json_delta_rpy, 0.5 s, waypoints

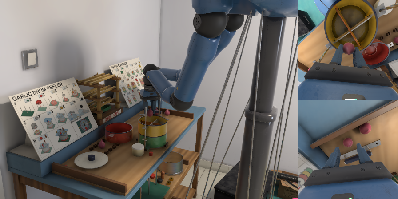R 556 -449 859, 0 0 -100, -97 25 0, 52. L 436 -82 950, 0 0 -100, 71 71 0, 34. Base. Camera -168 1253 1480, 40 -87 -30, -91 -42 3

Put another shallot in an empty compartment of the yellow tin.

{"right": {"position": {"x": -0.1, "y": 1.3, "z": -40.6}}, "left": {"position": {"x": -2.1, "y": 0.2, "z": -42.1}, "grip": 0.00}, "base": {"forward": -0.1, "left": 0.2, "turn_left": 0.0}}
